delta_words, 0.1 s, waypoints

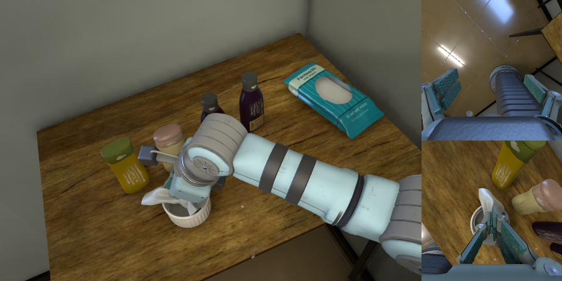R -137 538 317, -43 87 26, 23 -17 96, 2. L -333 354 -169, 0 100 0, 39 0 92, 120. Camera 614, -11 78 61, 99 14 0

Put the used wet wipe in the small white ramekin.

R right 6 down 32 near 3 tipaway 0 close 2 L right 0
